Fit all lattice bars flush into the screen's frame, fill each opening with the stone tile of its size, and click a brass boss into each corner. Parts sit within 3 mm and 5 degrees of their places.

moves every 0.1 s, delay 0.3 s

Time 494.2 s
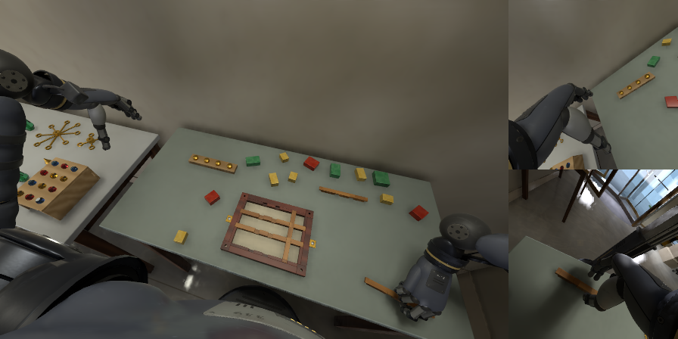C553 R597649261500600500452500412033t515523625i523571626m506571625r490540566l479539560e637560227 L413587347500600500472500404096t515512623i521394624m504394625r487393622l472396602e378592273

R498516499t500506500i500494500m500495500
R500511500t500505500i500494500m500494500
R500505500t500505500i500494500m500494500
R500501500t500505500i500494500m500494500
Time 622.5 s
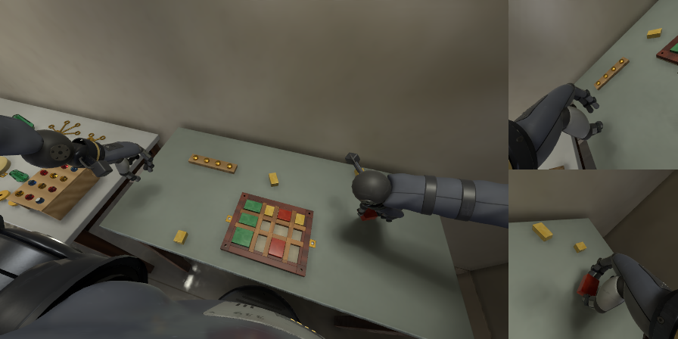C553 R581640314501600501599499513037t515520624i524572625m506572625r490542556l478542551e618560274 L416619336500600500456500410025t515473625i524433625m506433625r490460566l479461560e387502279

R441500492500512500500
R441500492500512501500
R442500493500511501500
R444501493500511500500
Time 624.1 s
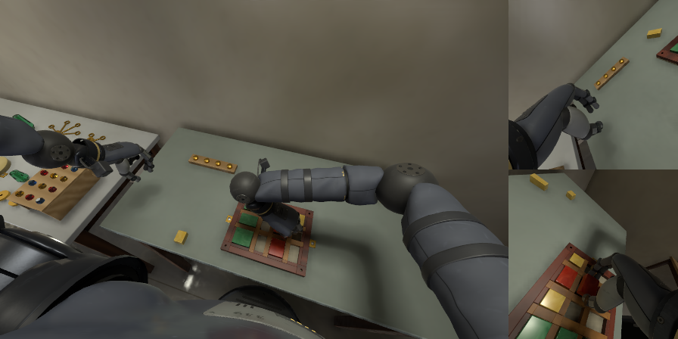C553 R521646306500600499596500471037t515520624i524572625m506572625r490542556l478542551e569579298 L416619336500600500456500410025t515473625i524433625m506433625r490460566l479461560e387502279

R502502501e500496501
R504501502
R503502501501500499500
R500503500502500498500e498508498
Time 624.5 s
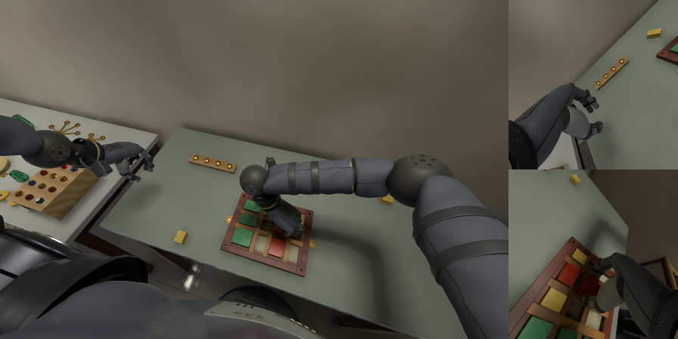C553 R521649306490599491595506469037t515520624i524572625m506572625r490542556l478542551e571574299 L416619336500600500456500410025t515473625i524433625m506433625r490460566l479461560e387502279

R497504498504500494500e491516497
R496505498506500491500e486518497
R496504498
R498501499
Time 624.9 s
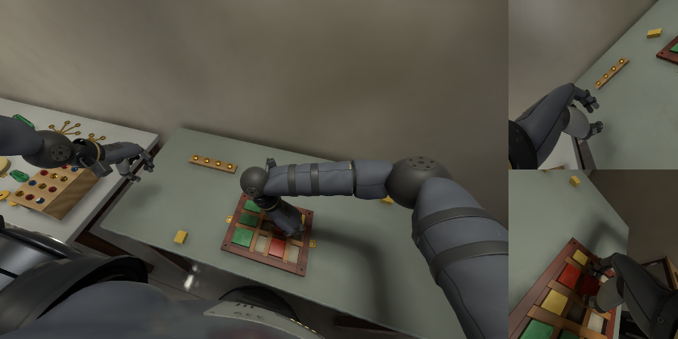C553 R521650307495600494595503469037t514520624i524572625m506572625r490542556l478542551e570577298 L416619336500600500456500410025t515473625i524433625m506433625r490460566l479461560e387502279

hold
R500500500500500500500
hold
Rt502521495i498489498m500489497
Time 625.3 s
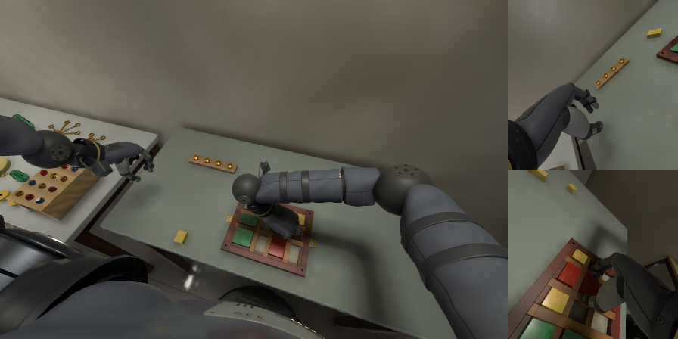C553 R521651306500600497595499470037t514520624i524572625m506572625r490542556l478542551e568580298 L416619336500600500456500410025t515473625i524433625m506433625r490460566l479461560e387502279

Rt501507499i499496499m500496499e500503499
Rt500499500i500501500m500501500
Rt500498500i501502500m500502500e501505498
Rt500497500i500503500m500503500
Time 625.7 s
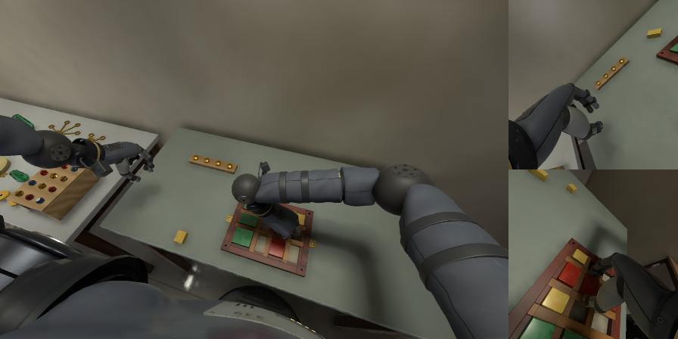C553 R521651306500600497595499470038t514520624i523573625m506573626r490542556l478542551e568580297 L416619336500600500456500410025t515473625i524433625m506433625r490460566l479461560e387502279

Rt500496500i500504500m500504500
Rt500493500i500507500m500507500r500500503l500498504
Rr500499504l500499503
Rt501497500r500500505l501498506
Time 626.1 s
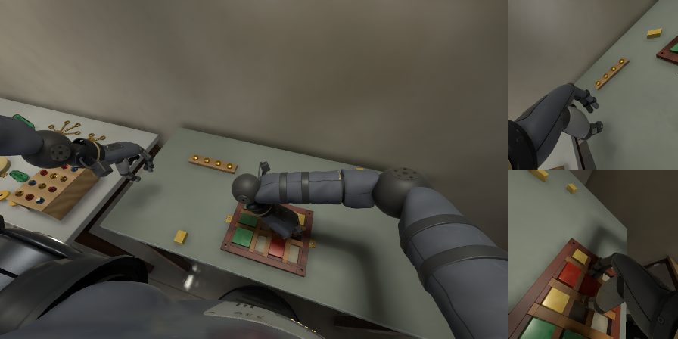C553 R521651306500600497595499470045t514516624i524576625m506576626r490542556l478542551e568581297 L416619336500600500456500410025t515473625i524433625m506433625r490460566l479461560e387502279

Rr500500504l501500503
Rr500500504l500500503
Rr500500502l500500502
R501499499r500500502
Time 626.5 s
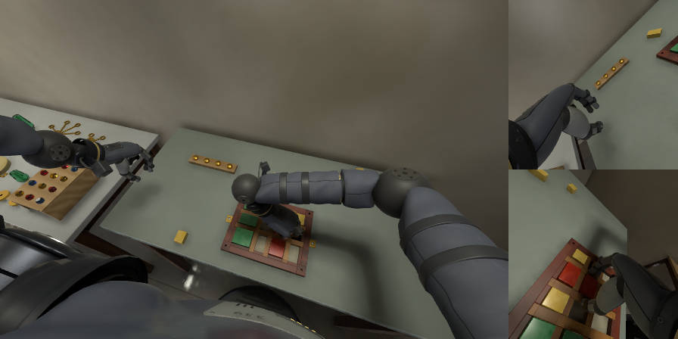C553 R521651306500600497595499470055t515511624i524582625m506582626r490542562l478540556e568581297 L416619336500600500456500410025t515473625i524433625m506433625r490460566l479461560e387502279

R501493499502500500500l501500501
R502486500503500501500r500499501l501500501
R508480502r500499501e510479505
R519479505501500500500e514463508
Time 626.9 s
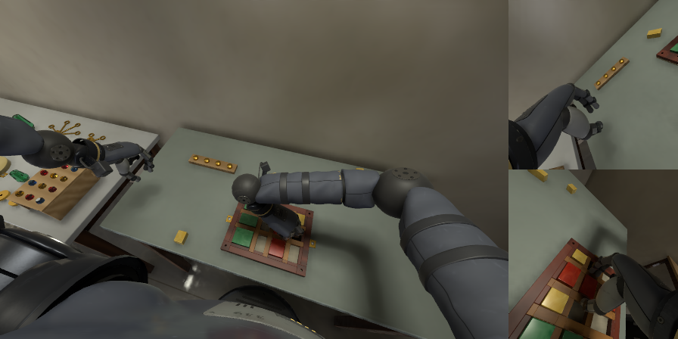C553 R521650306500600498595499470055t515511624i524582625m506582626r490542564l478540558e569581297 L416619336500600500456500410025t515473625i524433625m506433625r490460566l479461560e387502279

R536485511r500499501l500499501e523452506
R551493515e533455499
R559497517e540469491
R562499518
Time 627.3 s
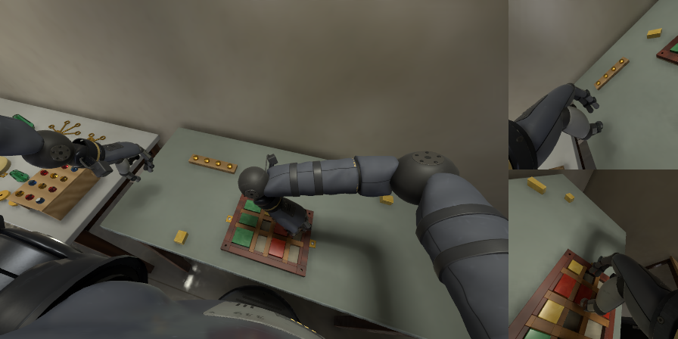C553 R530642309500600501595501470055t515511624i524582625m506582626r490541565l479539559e576566300 L416619336500600500456500410025t515473625i524433625m506433625r490460566l479461560e387502279

R562500518
R561499518
R560500518
R560500518
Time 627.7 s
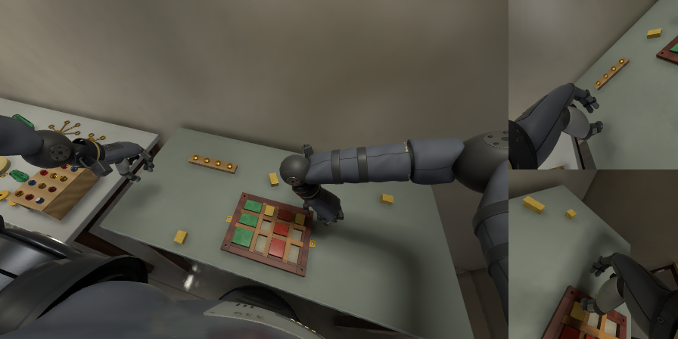C553 R552641315499600500595501470055t515511624i524582625m506582626r490540566l478539560e589558296 L416619336500600500456500410025t515473625i524433625m506433625r490460566l479461560e387502279

R561500517e529498478
R561500517
R561500517
R559501518
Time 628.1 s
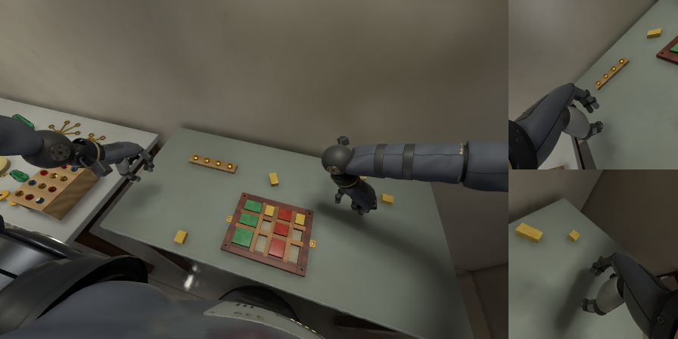C553 R582641324499600500595501470055t515511624i524582625m506582626r490540566l478539560e607554285 L416619336500600500456500410025t515473625i524433625m506433625r490460566l479461560e387502279

R553503516
R545506513
R532512510
R521516506
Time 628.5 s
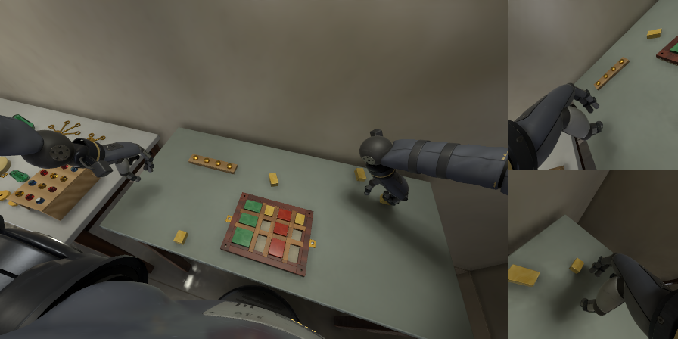C553 R607642332499600500595501469055t515511624i524582625m506582626r490540566l478539560e614554278 L416619336500600500456500410025t515473625i524433625m506433625r490460566l479461560e387502279

R509511503
R502503501
hold
R500500499
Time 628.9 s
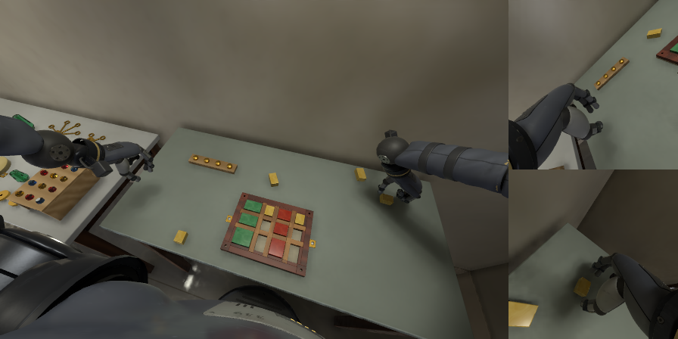C553 R617647335499600500595501470055t515511624i524582625m506582626r490540566l478539560e615557278 L416619336500600500456500410025t515473625i524433625m506433625r490460566l479461560e387502279

hold
hold
hold
hold
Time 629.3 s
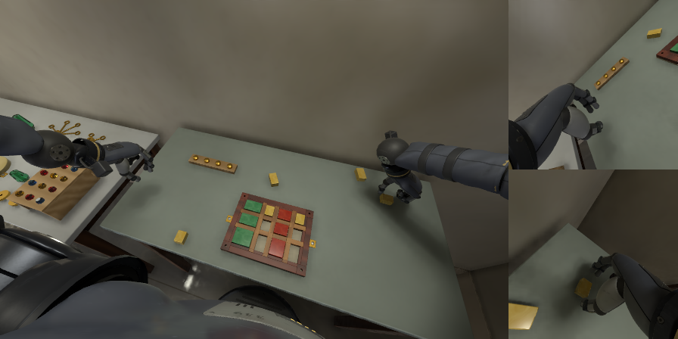C553 R617647335499600500595501470055t515511624i524582625m506582626r490540566l478539560e615557278 L416619336500600500456500410025t515473625i524433625m506433625r490460566l479461560e387502279

hold
R500508499500502500500t500505500i500495500m500494499
R500515499499504500500
R500515500t500505500i500495500m500495500
R499511501t500504500i500495500m500496500
Rt500504500i500495500m500496500
